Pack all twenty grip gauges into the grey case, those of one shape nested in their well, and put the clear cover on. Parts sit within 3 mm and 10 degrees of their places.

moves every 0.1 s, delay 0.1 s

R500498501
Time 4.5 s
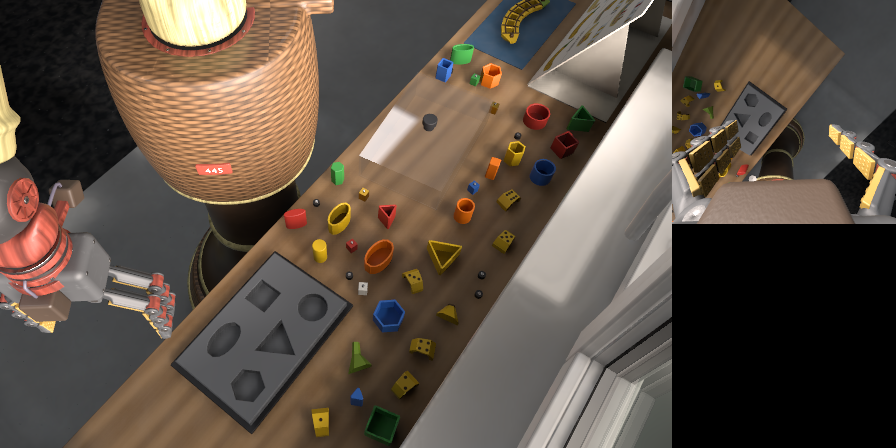C559 R429655310500600500400500496132e436505377

B499500503
R499498501 B496500512
B491500525
B487500538
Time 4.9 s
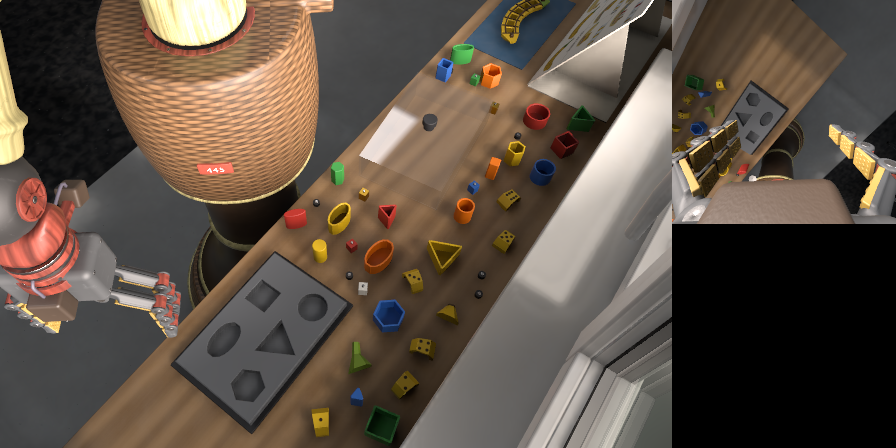C559 R432655310500600500400500494132e437505378

B483501549
B479501560
B476500568
B474499575
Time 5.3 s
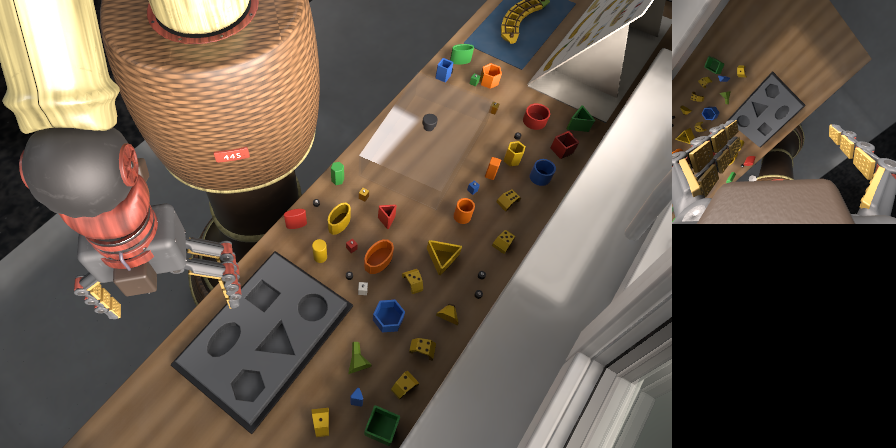C559 R452654318500600500402500479132e446505385

B472500579
B471500582
B471500582
B472499580
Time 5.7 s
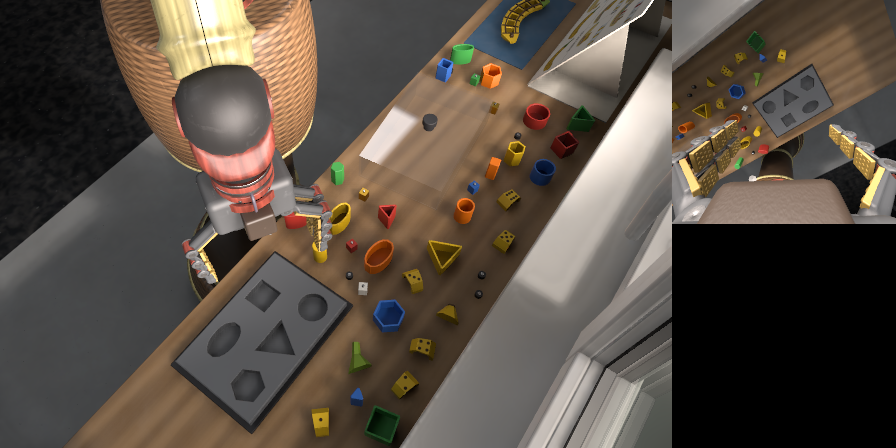C559 R479654335500600500409500458132e458505398

B474500575
B476500569
B479500560
R499499500 B482500550
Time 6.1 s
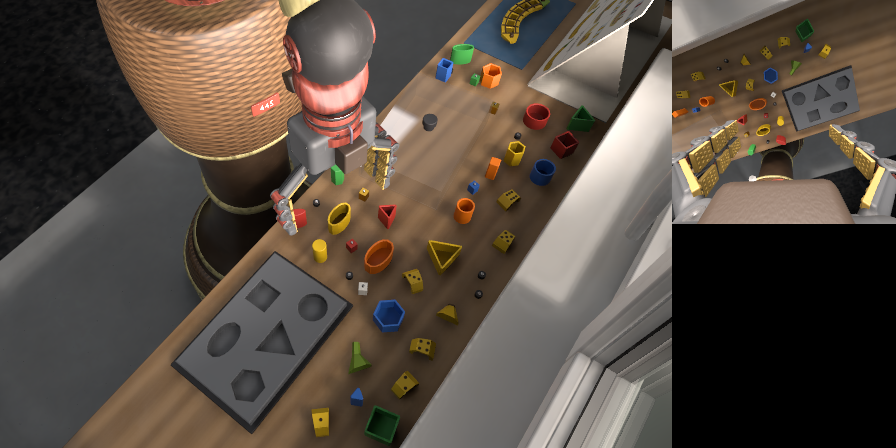C559 R500654355500600500420499440132e467505413

B486500539
B491500527
B495500514
hold
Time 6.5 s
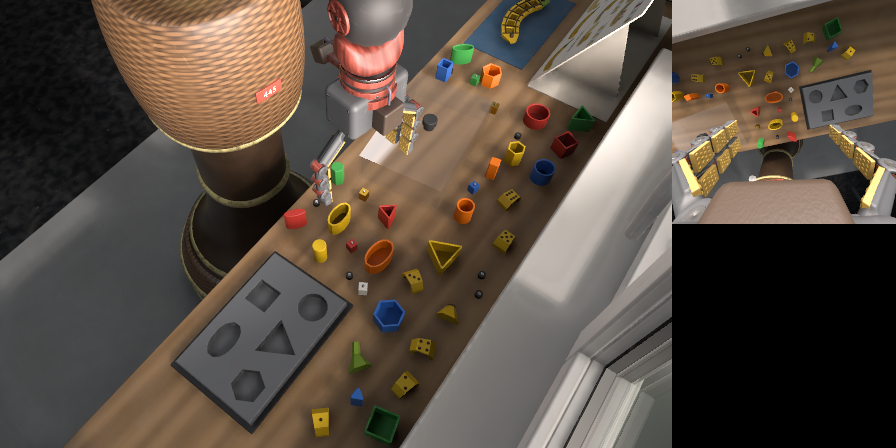C559 R509654367500600500427499432132e470505422

hold
hold
hold
hold
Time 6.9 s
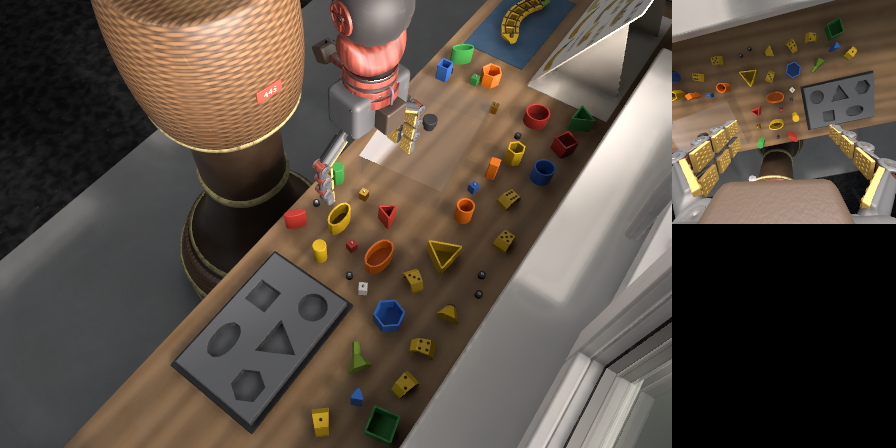C559 R509655367500600500427500432132e470505423

hold
hold
hold
R501503495500501500460
R504509489500502500460
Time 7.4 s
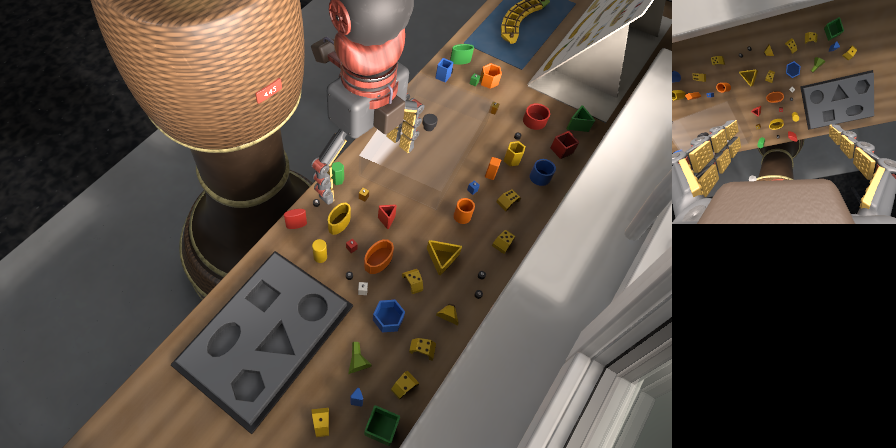C559 R509654367500600500427500432132e470505423

R507521482500503500460
R508532478500503500500
R509542476500504500500
R509546476499504499460
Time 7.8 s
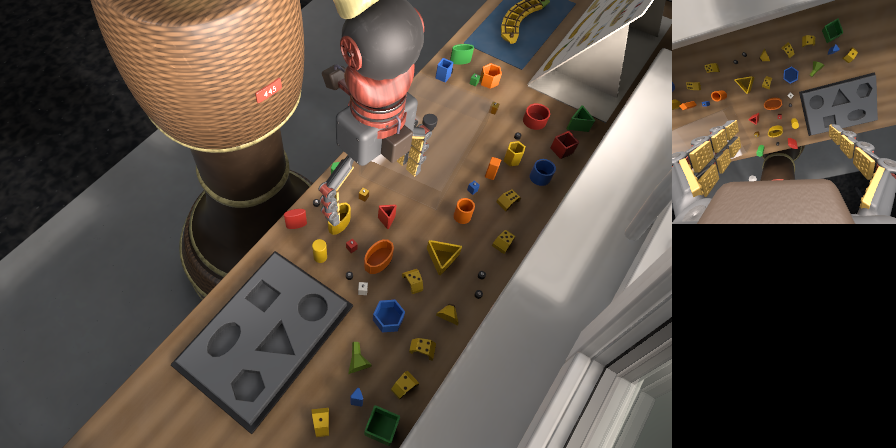C559 R512663360499600501424500435130e475512414

R509548477499504499460
R508548478499503499460
R509549478499503499460
R508549479499504499462
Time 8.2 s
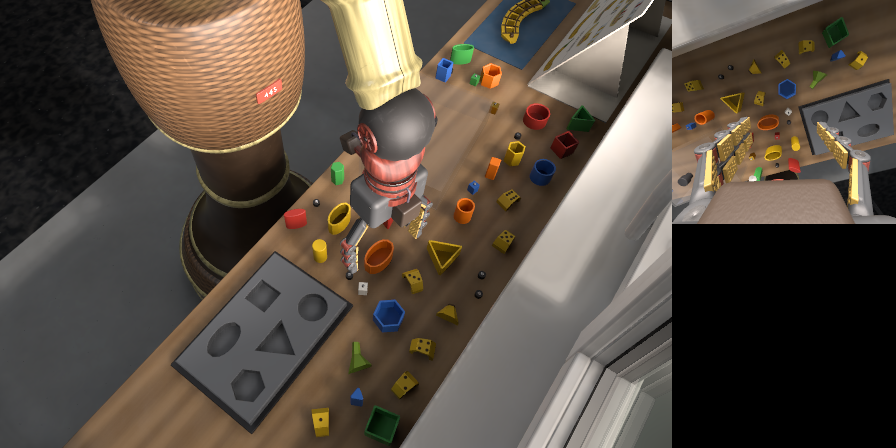C559 R516683350499600501421500439098e482528401

R508548481
R506545483498503499500
R504537488
R502527493
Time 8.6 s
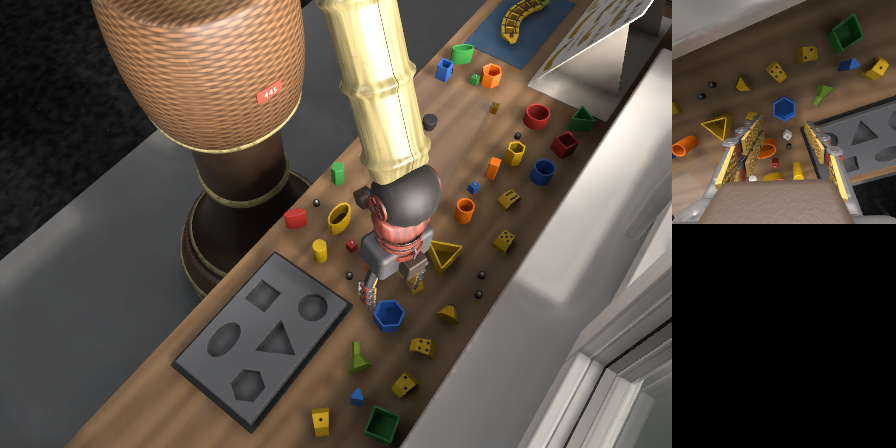C559 R520703342500600501418500443061e487547391

R501519497
R500514500499501500500
R500509501
R500505501
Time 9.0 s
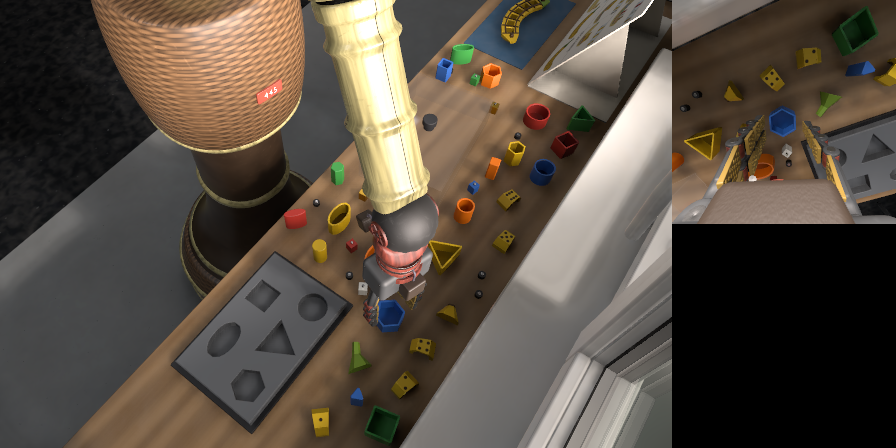C559 R520713340500600500417500444060e489555388

hold
hold
hold
hold
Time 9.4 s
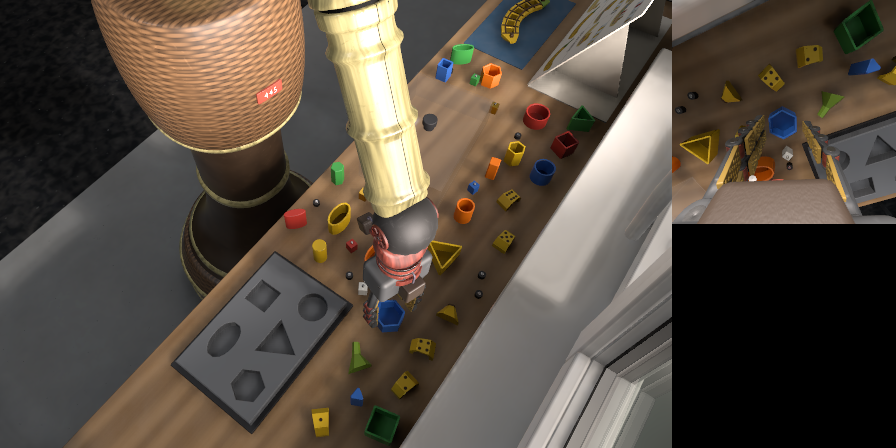C559 R520714340500600500417500444060e489556387

hold
R499498501
R499497501
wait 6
R500502502500499500500
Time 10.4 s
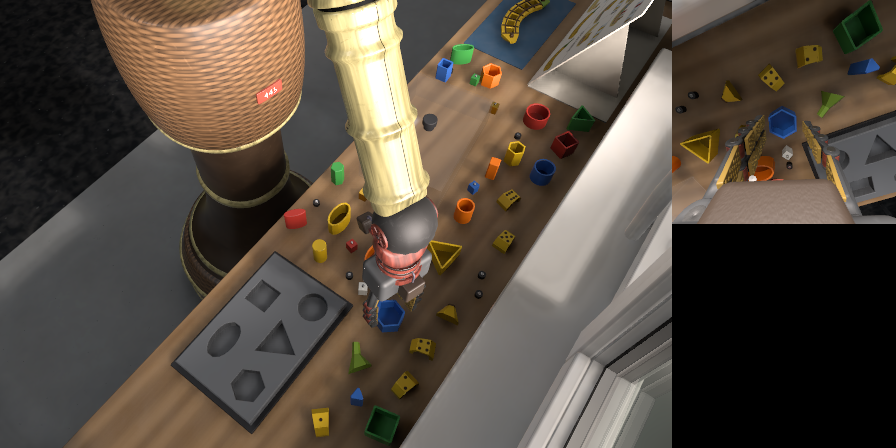C559 R520714340500600500417500444060e489556387

R501507502
R501511502
R500511501
R499508501
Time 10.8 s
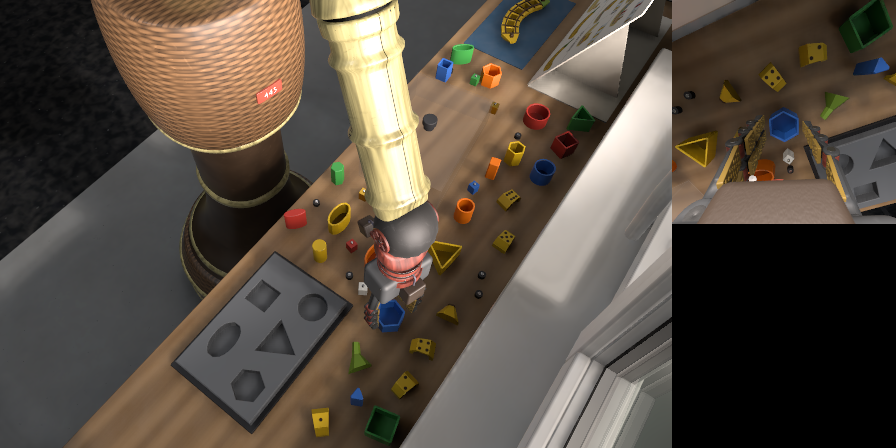C559 R521718340499600500418500443060e490559387

R499504501
hold
hold
R499498501500500499460
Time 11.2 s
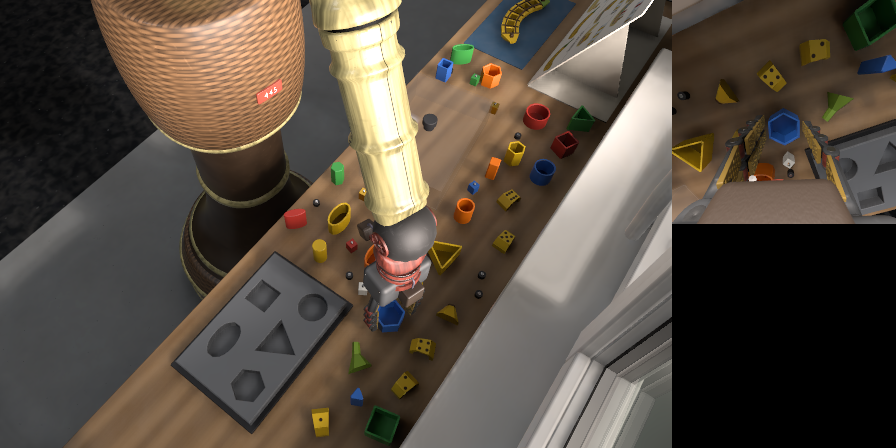C559 R521720340500600500418500443060e491561386

R499498501500500500460
R499498500500500500460
hold
R500499501500500500460
